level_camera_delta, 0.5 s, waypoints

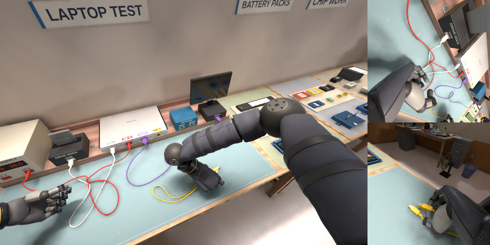R 121 571 282, 33 88 35, 71 1 -70, 1, tips 18 34 106, 19 56 109, 7 43 69, -10 40 61, -21 40 55. L -354 472 197, 83 18 54, 35 -90 -24, 11, tips 18 -29 106, 17 -65 107, 6 -44 74, -10 -40 66, -21 -39 59. Base. Camera 1404, 0 69 72, 100 0 0

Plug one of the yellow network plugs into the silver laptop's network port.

R501466500500500500499t501509495i502489494m500500495r500501496l500501496 L500500500499499499501t500501500i500500500m500500500r500500500l501500499 B500500500
